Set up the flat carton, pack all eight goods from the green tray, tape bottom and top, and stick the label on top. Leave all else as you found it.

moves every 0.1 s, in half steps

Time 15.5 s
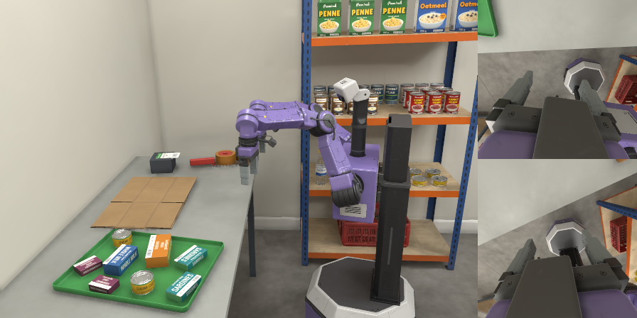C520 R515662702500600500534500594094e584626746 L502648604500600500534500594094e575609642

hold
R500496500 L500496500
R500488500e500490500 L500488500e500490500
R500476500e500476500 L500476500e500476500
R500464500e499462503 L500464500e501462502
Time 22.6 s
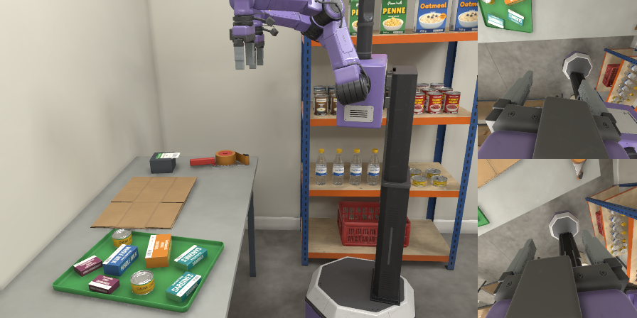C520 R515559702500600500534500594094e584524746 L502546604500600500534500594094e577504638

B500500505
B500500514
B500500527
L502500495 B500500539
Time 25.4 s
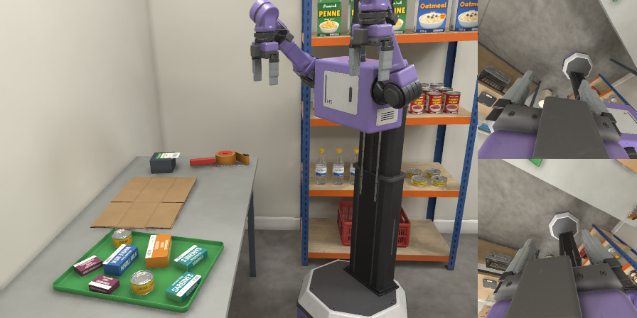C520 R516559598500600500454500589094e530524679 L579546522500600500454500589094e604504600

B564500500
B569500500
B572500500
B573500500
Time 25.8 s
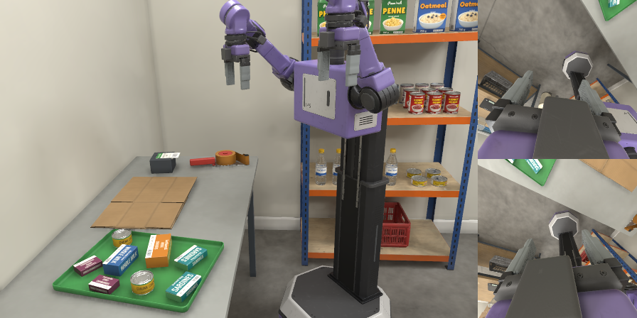C520 R492559586500600500454500589094e506524666 L555546509500600500454500589094e580504588

B574500500
B572500500
B568500500
B562500500
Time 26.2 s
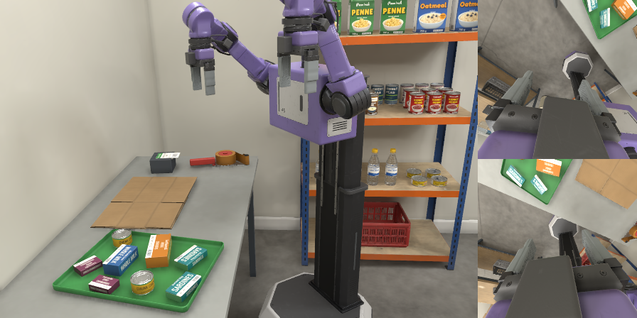C520 R465560572500600500454500589094e481524653 L528546496500600500454500589094e555504575

B556500501
L506498503 B548500501
B538500500
B528500500
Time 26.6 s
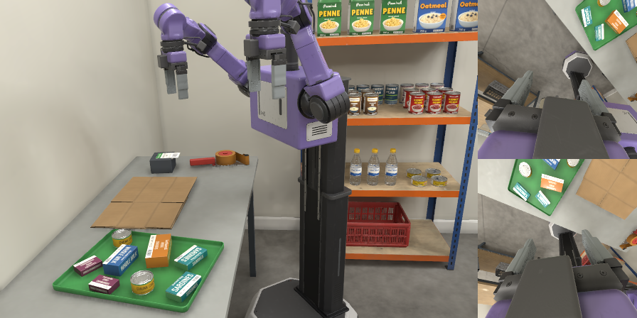C520 R447560563500600500454500589094e463524644 L510546486500600500454500589094e537504565

B517500500
B507500498
B500500490
B499500476
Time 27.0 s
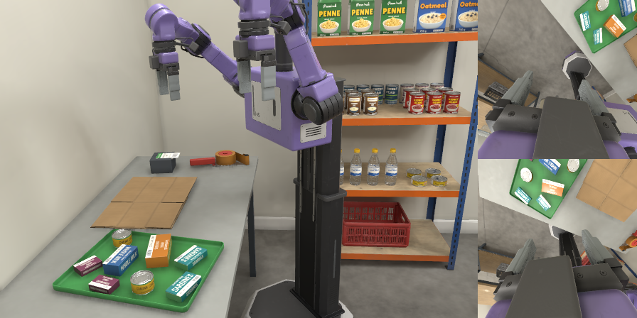C520 R443560562500600500455500589094e459524642 L506546485500600500455500589094e533504564

R502498504 L500498504 B500500459
B500500444
R488504504 B500500433
L493500504 B500500426
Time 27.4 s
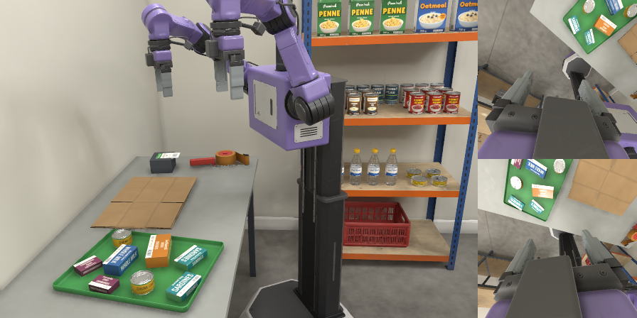C520 R436560577500600500468500595094e462524655 L487546492500600500467500595094e525504566

L500498504 B500500422
B500500422
B500500424
B500500431
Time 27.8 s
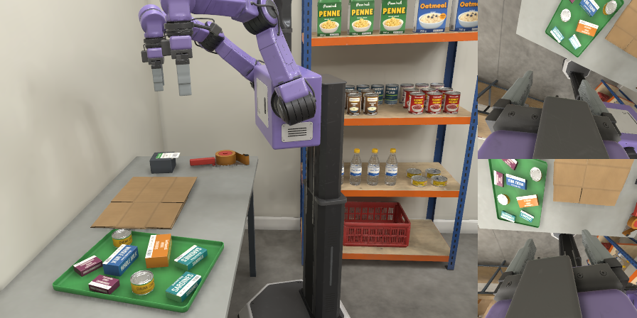C520 R428559603500600500489500599094e470524673 L460546509500600500489500599094e512504573

B500500441
B500500454
L503500496 B500500468
R504498495 L504500495 B500500484
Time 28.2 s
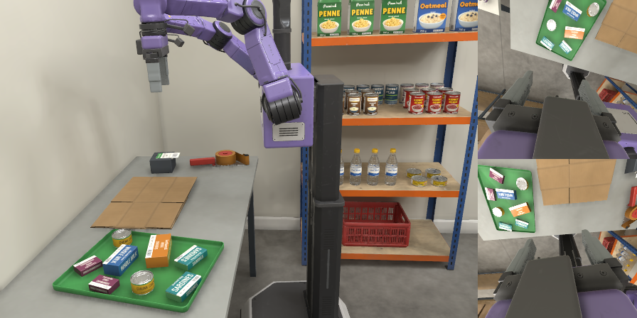C520 R426560620500600500503500600094e478524683 L444546523500600500503500600094e505504578

R503498494 L505500493
hold
hold
L500500500
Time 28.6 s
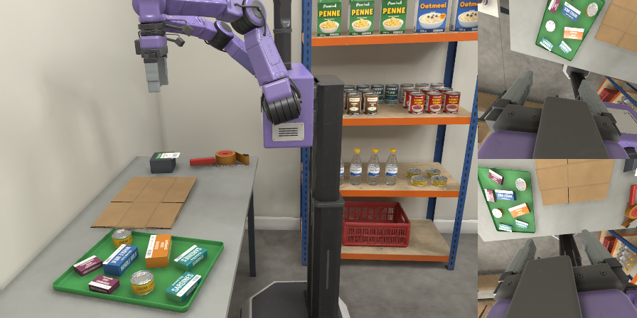C520 R426559620500600500503500600094e478524683 L444546522500600500503500600094e505504579

hold
hold
hold
hold
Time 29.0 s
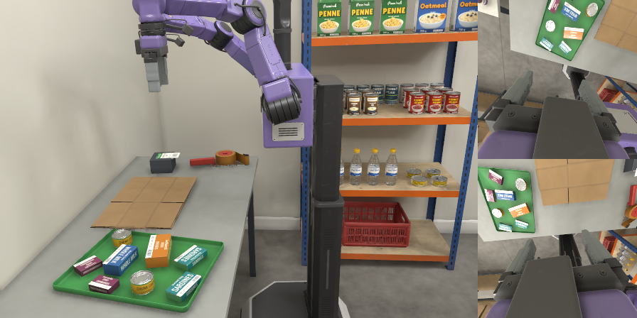C520 R426559620500600500503500600094e478524683 L444546523500600500503500600094e505504579

hold
L499502498
L497510499498498496500
L493524495495494491500e488504495
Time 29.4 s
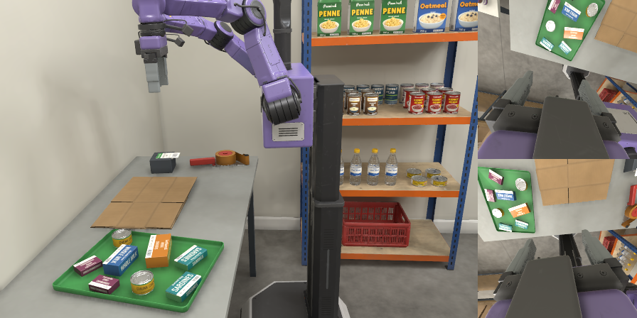C520 R426559620500600500503500600094e478524683 L444546522500600500503500600094e505504578

L486542491490492485500e479506491
L481560485484488479500e472508485
L476576481480488475500e462514484
L472592477476486472500e453518480
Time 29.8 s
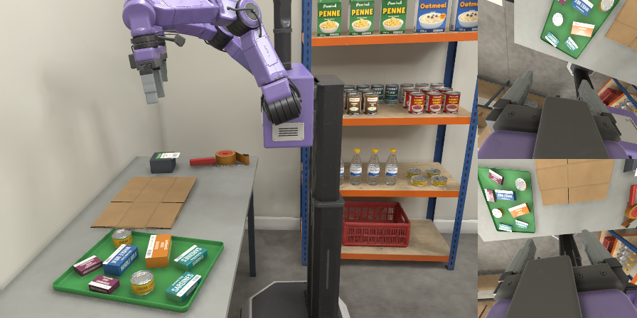C520 R426559620500600500503500600094e478524683 L441555520512599493497508600094e500506577

L468604474469488471500e447524476
L463616472464492471500e441528475
L458626472459496474500e438534472
L451636476457502480500e435540471
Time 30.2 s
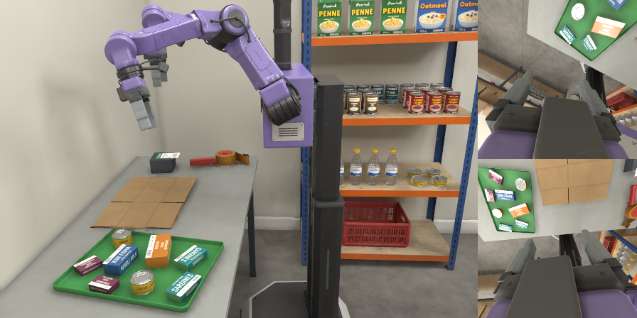C520 R426559620500600500503500600094e478524683 L435574516529592475495528596094e490510572

L444644480456510485500e434546469
L435654489458518493500e433552468
L427662503461526503500e434558465
L418670521468532512500e437564466
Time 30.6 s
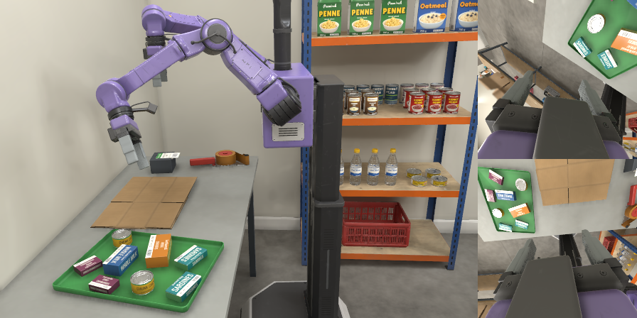C520 R426559620500600500503500600094e478524683 L425600513532581450504551586094e478519566

L413674541479536520500e440568464
L410676566490538528500e445572464
L411676588504538537500e450574461
L415672613517536541500e457574462
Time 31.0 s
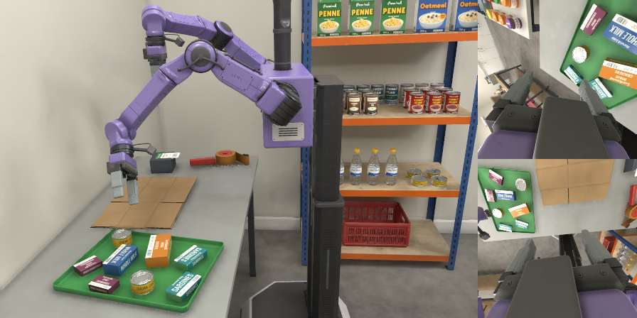C520 R426559620500600500503500600094e478524683 L410630522510578438514560579094e468532561

L422660634530532543500e462574463
L431646652539528543500e467576463
L440628661546522544500e474572464
L451608664551518541500e480568466
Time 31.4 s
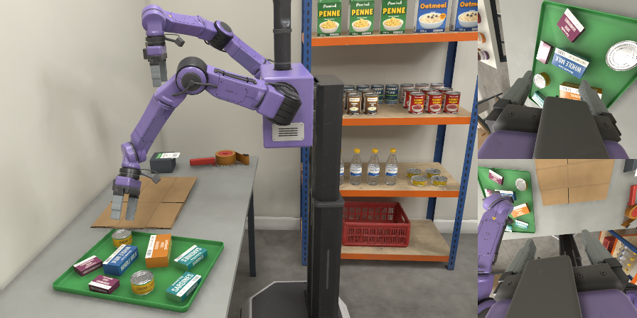C520 R426559620500600500503500600094e478524683 L397656546480587455514548587094e462545555

L461584661554514535500e485564467
L470566654556510529500e490558469
L479548640553508524500e493554470
L486532623549504519500e497546472
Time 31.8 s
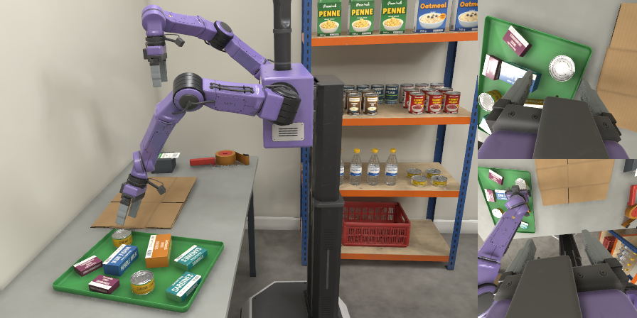C520 R426559620500600500503500600094e478524683 L392669572462591485513521597094e459556550

L490520605544504515500e497542477
L493512585538502512500e498534483
L494506566530502509500e501526484
L497502545519502506500
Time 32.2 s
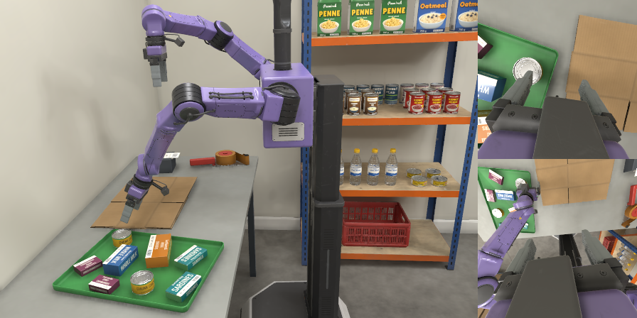C520 R426559620500600500503500600094e478524683 L391672588456589506514500599094e459562547

L500500525511500503500
L499500512505500502500
L500500504503500501500
L500500500
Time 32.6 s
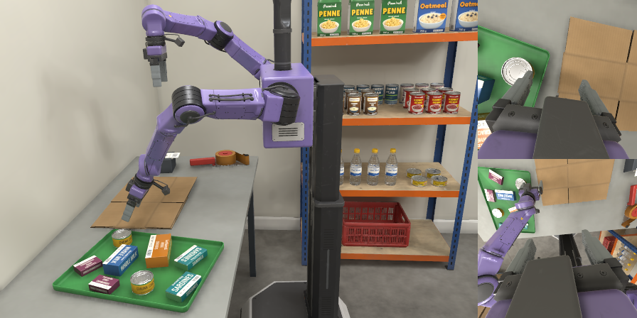C520 R426559620500600500503500600094e478524683 L390672592454588511514495599094e459563546

hold
hold
hold
R486528534499510523500 L500500500500500500460
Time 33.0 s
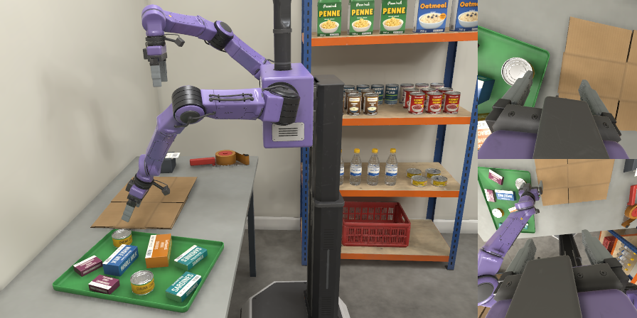C520 R426559620500600500503500600094e478524683 L390672592454588511514495599089e459563546

R474554566495520546500 L500500500500500500460
R465576593492528566500 L501500502500500500460
R467576601489530569500 L500498504500500500460
R468576603489530569500 L502498504500500500461
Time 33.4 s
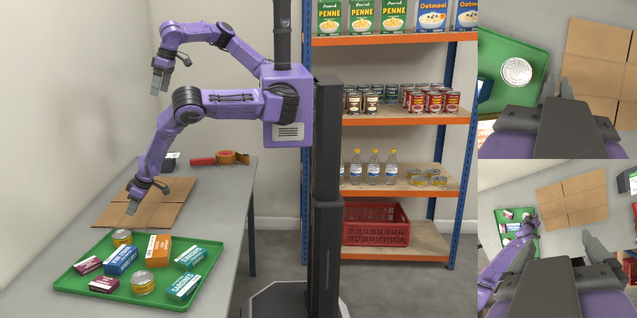C520 R420572636464593499518508598094e480525706 L390672592454588511514495599000e459563546

R468576598491530568500
R469578596491530568500
R469582600491528568500e527536585
R471588608492526566500e521544575
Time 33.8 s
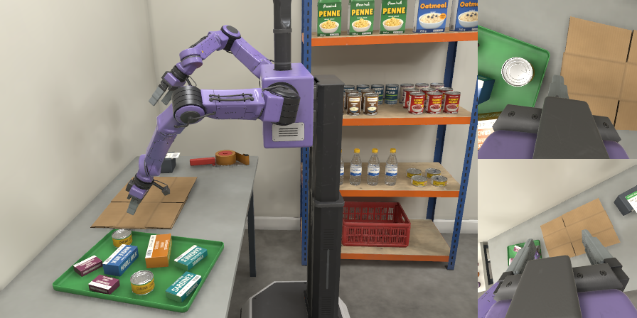C520 R414585653430571504529522593094e486530724 L391672591454588512514494599000e459563546

R472596614492524561500e512552566
R476604612492520549500e508560557
R477612610493514538500
R481620605496508522500 L499500498
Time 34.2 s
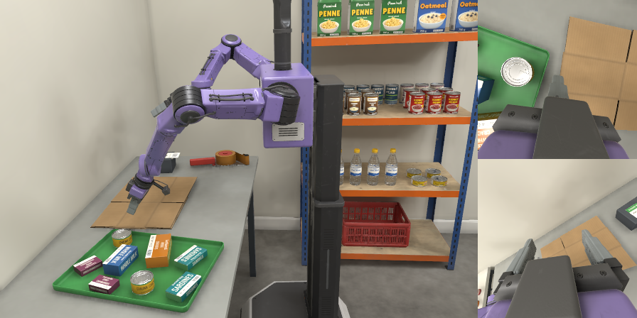C520 R411600670415551510530534589094e488540735 L391672592454588511514495599000e459563546

R484628601498500510500
R487636595499492494500
R490642591500486479500e532572551
R491648586503480467500e531560542
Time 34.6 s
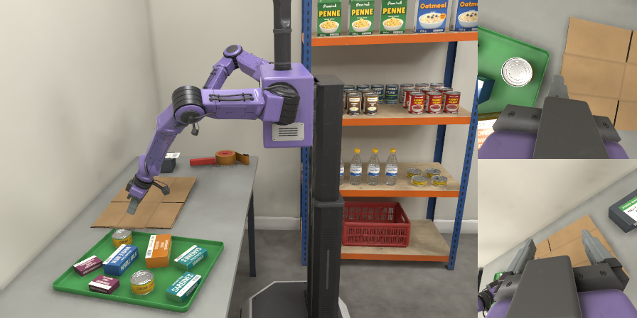C520 R408626688415553506528535590094e492552745 L390672592454588511514495599000e459563546

R496652582504474457500e524544528
R498654578503470451500e504524507
R499652575504470448500e480508488
R500648572504470448500
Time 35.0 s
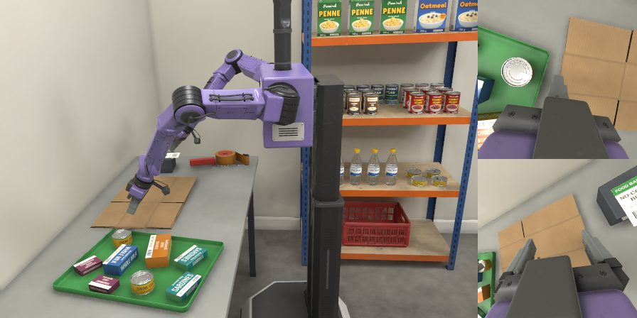C520 R407650700431572496522527594094e493558748 L391672592454588511514495599000e459563546

R501636565503472451500
R498592548502480465500
R498548526501488481500
R498514510
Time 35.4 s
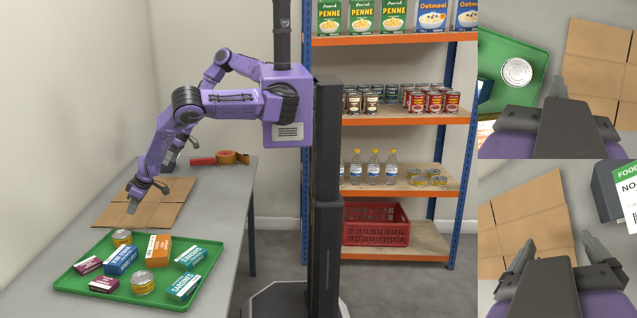C520 R407669710450586489514521597094e482555737 L390672591454588511514495599000e459563546

hold
hold
hold
hold
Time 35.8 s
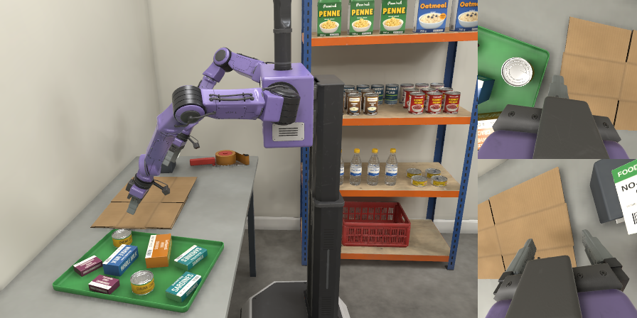C520 R407669710451586489514521597094e481554736 L391672592454588511514495599000e459563546

hold
hold
hold
R502500499
hold
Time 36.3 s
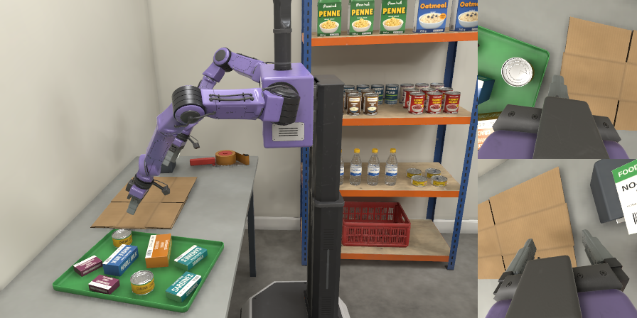C520 R407669710451586489514521597094e481554736 L391672592454588511514495599000e459563546

hold
hold
R480532488500498500500 L496532505500498500500
R465562480500496500500 L491562509500494500500
R465582480 L491582509
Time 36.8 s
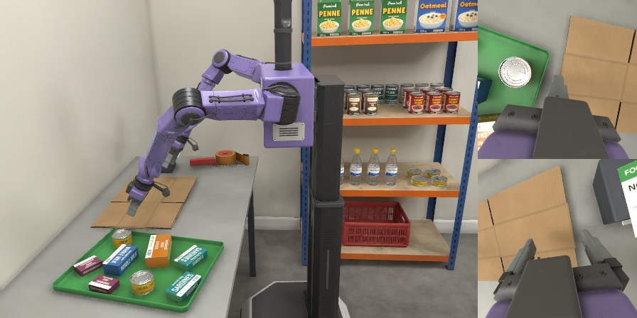C520 R405673708451586488513520597094e478558734 L390676592454588511513495599000e458566548

R478576489500496500500 L491578505
R494560497 L496560502
R502544499 L503544501
R504532498 L503530501
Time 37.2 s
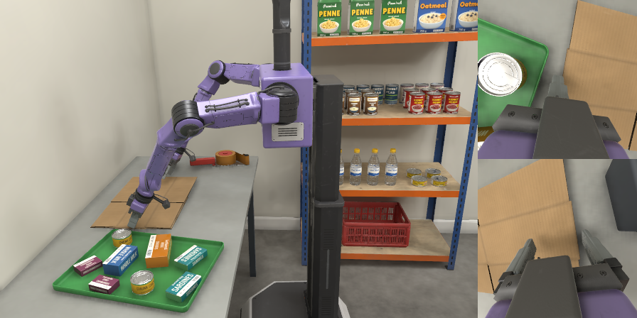C520 R402685707451586487511520597094e475569732 L389687593454588510512495599000e457576552

R500524500 L502526499
R499518498 L497518499
R498512501 L499512498
R500500500 L498502501500500500510
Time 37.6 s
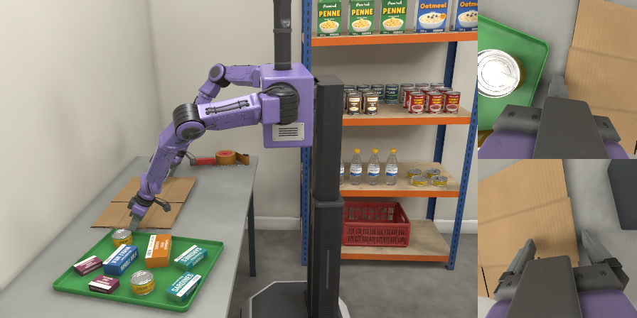C520 R403688707451586488511520597094e475572732 L389690593454588510512495599000e457578553

L498502501500500500505
hold
hold
hold
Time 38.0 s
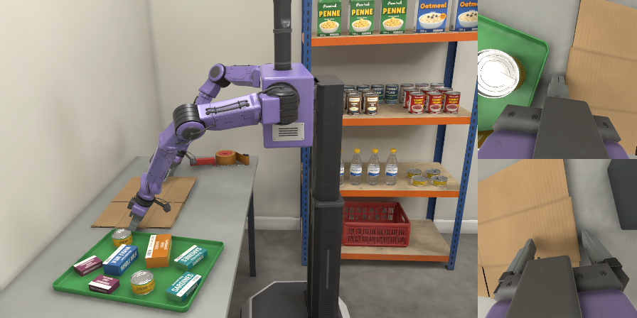C520 R403688707451586488511520597094e475572732 L389690593454588510512495599000e457578553

L500502500
R500504500 L500504500
hold
hold
hold
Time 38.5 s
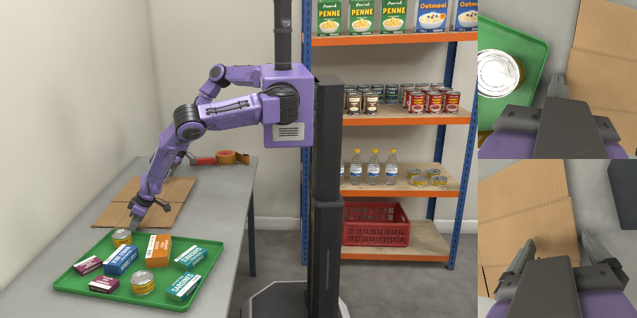C520 R403688707451586488511520597094e475572732 L389690593454588510512495599000e457578553

R500500491497500499500 L504502507
R501498484 L506500515
R500498479 L507500517500500500500
R501498484 L506500515
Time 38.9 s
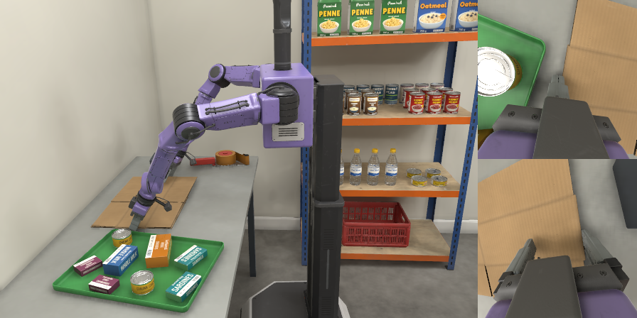C520 R403687705451586487511521597094e474572732 L390690594454588510512495599000e457578554

R501490493500500500500 L503500510
R500478491
R499458489 L502500508
R499440485
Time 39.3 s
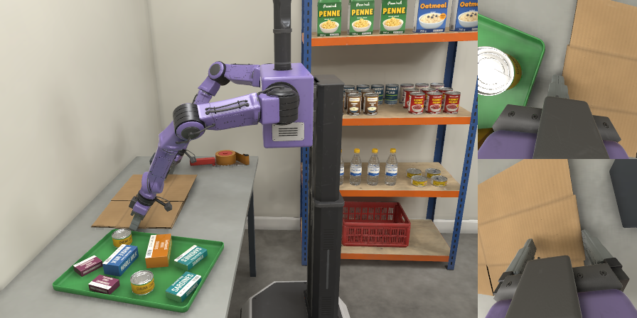C520 R403683705451586488512520597094e474569731 L390690595454588509511496599000e457578554

R497420477 L503500505504500500500
R496404466 L503498505509500500500
R494392451e501398463 L502498504512500498500
R493386436e501392447 L500498504517502498500
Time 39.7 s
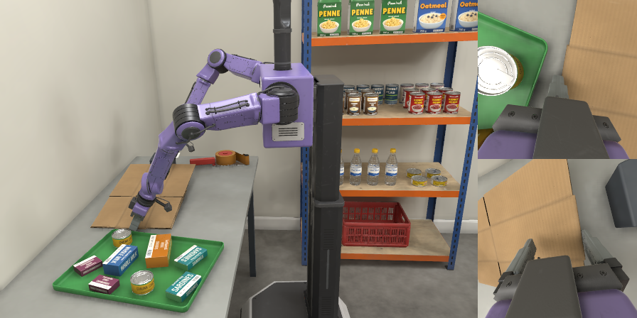C520 R402670702451587489512519597094e475555728 L390690594454588510511494599000e457578553

R493386418e500392428 L501498506520502499500
R490390399e499394403 L501496511524502499500
R486400380e499408392 L502498512529502496500
R486412383e504432414 L502498504536500495500e500492496
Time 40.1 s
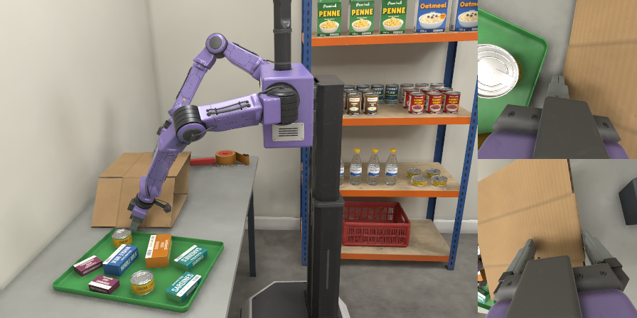C520 R400649685451586488512520597094e474537714 L390690594455587523511481597000e458578550

R487430382500500500500 L500498500541500496500e490474537
R489446381506500499500 L499496498541500496500
R489468386512498498500 L499496498540500495500
R489484393517498498500 L499498498537500494500
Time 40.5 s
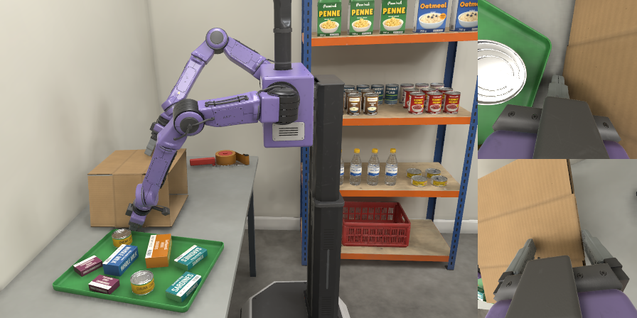C520 R398640666452587492512516598094e474531701 L390689593458580542510458590000e457575555

R490496413519498497500 L499498498529500496500
R495504439517500498500 L499498498521500498500
R498506470514500497500
L498498501504500500500
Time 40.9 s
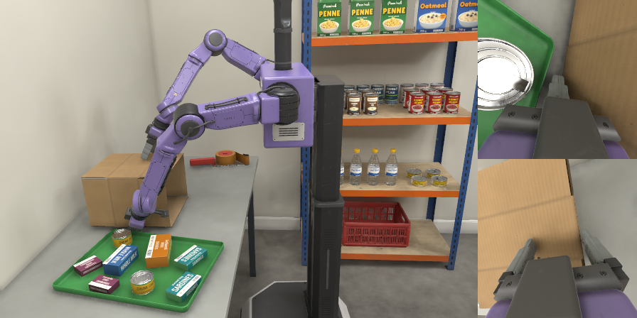C520 R397639656453588498512509599094e472532692 L390689593459575552510447584000e457578555

hold
hold
L504466482497500499500
L516434462493500499500
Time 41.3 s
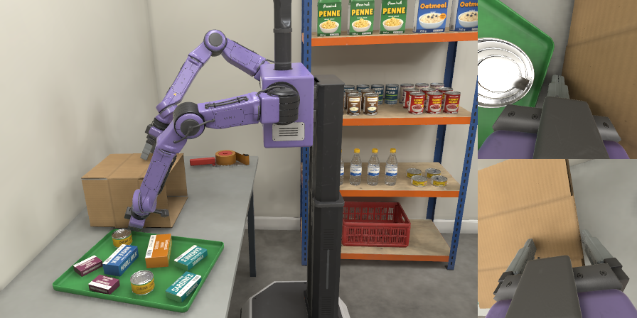C520 R397639656453588498512508599094e472532692 L390687592459575551510448585000e457577554

R497508504503500501500 L548416441476502497500
L586430432459502495500
L603452443454506490500e530394450
L599470457459506490500e518402525
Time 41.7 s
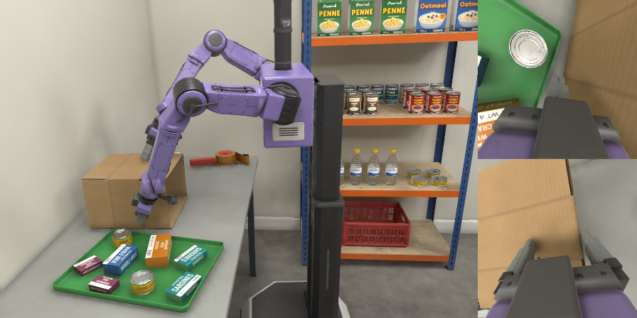C520 R397639656452588498511508599094e472532691 L403675581461585535510466594000e461557544

L586480466464506492500e506408601
L573482466466504495500
R501506506 L550484471473502496500e509450577
Le507476514
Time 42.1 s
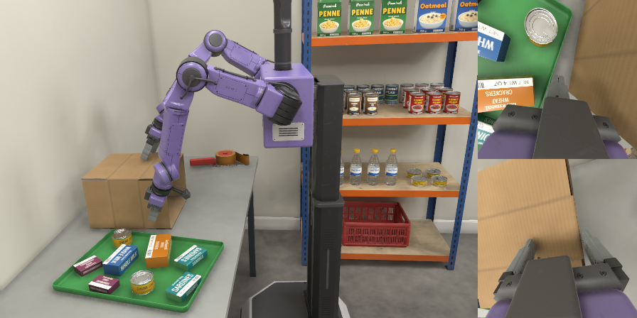C520 R397639656452588498512508599094e472532691 L414672577464591520512483598000e462543561

Le505496466
Le503504455
Le503506462
Le503506467
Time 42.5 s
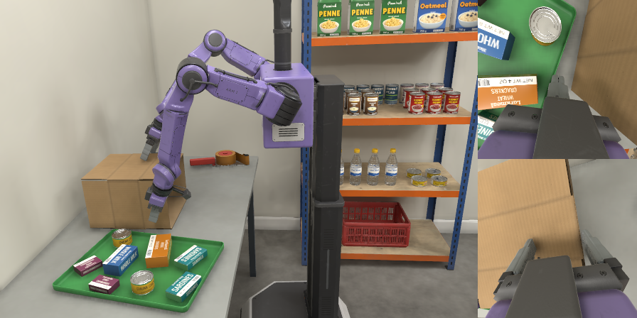C520 R397639655452588498512508599094e472532691 L414672575465592519511484598000e462543555

hold
Le503504476
L502500499500500500540
L535488488486500503540e508472528
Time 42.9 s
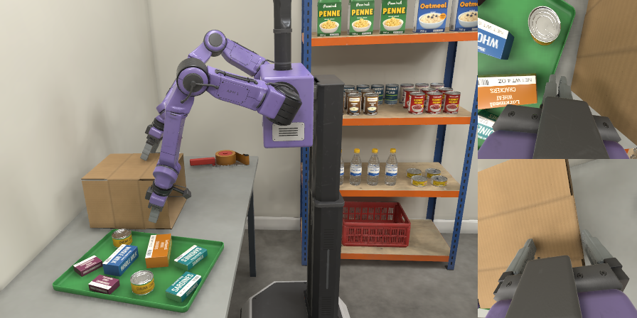C520 R397639656452588498512508599094e472532691 L415672576465592519511484598024e463544551

L580470476467502506540e519436605
L603452477457502521513e531424658
L596442494461500541500e537444673
L563444521479500559500e523482626
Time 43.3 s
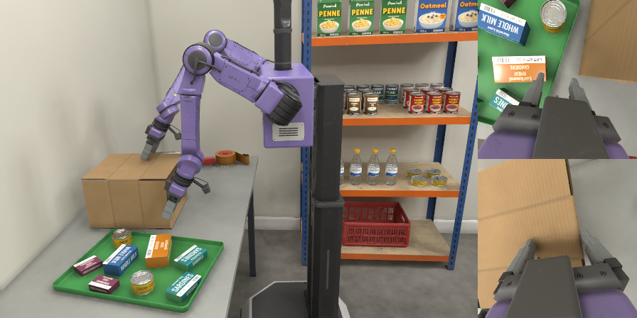C520 R397639656452588498512508599094e472532691 L430664574451587500512507599052e467533571

L528452544495500568500e500516564
L501460558511502571500e478546523
L485464567518504572500e465570507
L482464573522506572500e461586512
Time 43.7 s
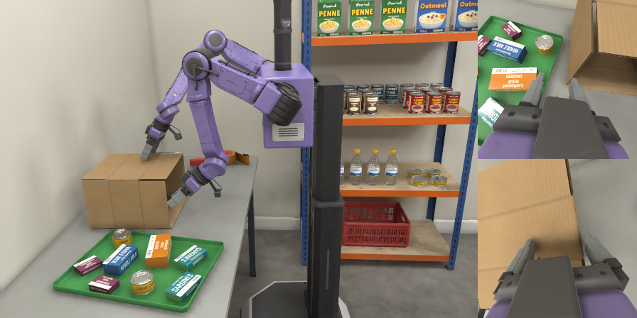C520 R397639655452588498512508599094e472532691 L432658581424565503511508599052e466538580

L479464577522506572500e462596513
L465480562518504556500e466584495
L442502540e475564475
L422520519507500512500
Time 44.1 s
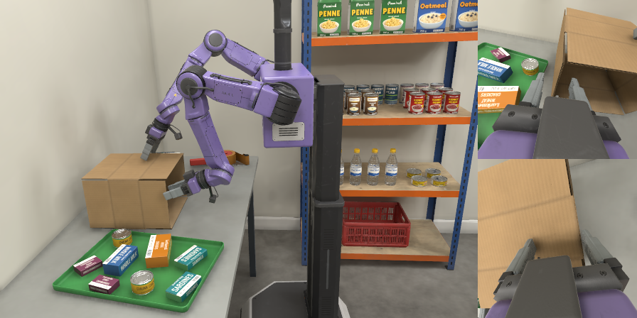C520 R397639656452588498512508599094e472532691 L424654592407535510511501599052e460552579

L421528510
L436524507
L452516507502500499460
L469510505500500500460
